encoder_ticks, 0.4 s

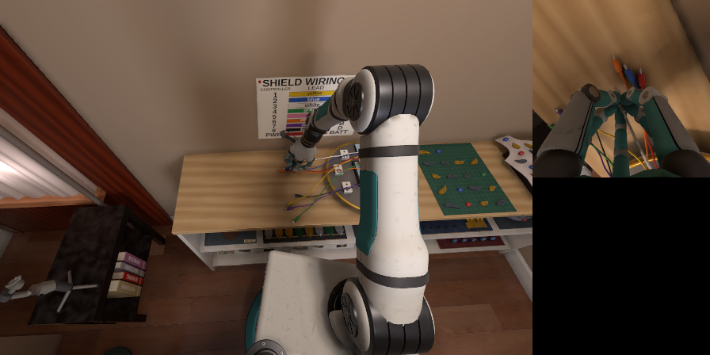R joints -13 45 99 20 37 74, 583 172 68, -4 20 -98, 22 -95 -21, 9, tips 0 -14 144, 11 -4 143, 7 9 144, -8 9 144, -11 -4 144. Torso joints 732. Base. Camera 11 199 864, 53 9 -85, 16 -99 0
1904,2562,3176,2277,2470,2885,9,0,-14,144,11,-4,143,7,9,144,-8,9,144,-11,-4,144,732,0,0,2048

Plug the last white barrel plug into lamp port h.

1903,2559,3175,2274,2476,2889,0,0,-9,141,0,0,137,0,1,137,0,1,137,-1,0,137,732,0,0,2048
